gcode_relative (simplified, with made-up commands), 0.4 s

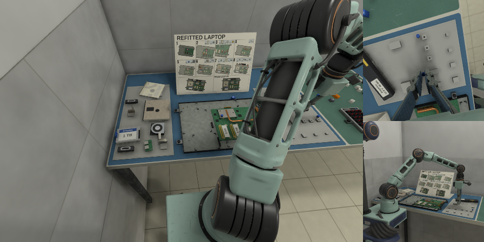R 386 -441 911, 0 -1 -100, -100 1 0, 10. Base. Head -6 52. Camera -5 127 1399, 61 -6 -79, -10 -99 0

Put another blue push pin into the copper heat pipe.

G91 G1 X16.7 Y94.0 Z3.4 A0.0 B0.0 C0.0 S0.2
